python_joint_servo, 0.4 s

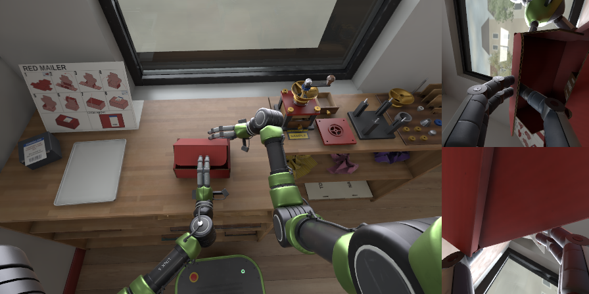R joints 0 15 87 27 -83 -95, 607 -40 105, 12 92 -37, -34 39 86, 69, tips 0 -44 145, 12 42 146, -12 41 146. L joints -49 -19 103 -73 -45 82, 477 14 150, 91 -7 40, 40 -3 -92, 0, tips 0 6 144, 12 -8 146, -12 -8 147. Torso joints 627. Base. Camera 101 -7 819, 54 -6 -84, -10 -99 0
right.servo_j([-0.006, 0.261, 1.517, 0.475, -1.441, -1.662])
right.gripper.move(0.069)
right.move_thumb(0.000, -0.044, 0.145)
right.move_index(0.012, 0.042, 0.146)
right.move_middle(-0.012, 0.041, 0.146)
left.servo_j([-0.858, -0.332, 1.793, -1.271, -0.783, 1.434])
left.gripper.move(0.000)
left.move_thumb(0.000, 0.006, 0.144)
left.move_index(0.012, -0.008, 0.146)
left.move_middle(-0.012, -0.008, 0.147)
torso.move(0.627)
base.move(0.000, 0.000, 0.000)

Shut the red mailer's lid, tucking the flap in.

right.servo_j([-0.007, 0.257, 1.520, 0.476, -1.445, -1.657])
right.gripper.move(0.067)
right.move_thumb(0.000, -0.042, 0.145)
right.move_middle(-0.012, 0.042, 0.146)
left.servo_j([-0.843, -0.318, 1.764, -1.278, -0.759, 1.443])
left.move_thumb(0.000, -0.014, 0.131)
left.move_index(0.012, 0.013, 0.135)
left.move_middle(-0.012, 0.017, 0.134)
